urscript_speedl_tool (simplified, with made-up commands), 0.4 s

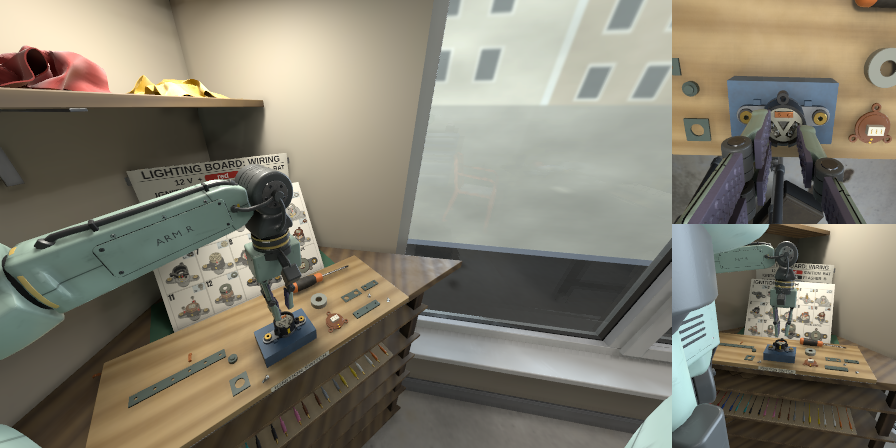R -112 359 331, 0 100 0, 81 0 59, 20. Base. Camera 485, 0 47 88, 100 0 0

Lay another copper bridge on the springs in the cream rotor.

speedl(in_tool([0.035, -0.087, -0.012, -0.01, -0.01, 0.81]), a=5)
rq_move(191)
set_base([0.000, 0.000, 0.000])
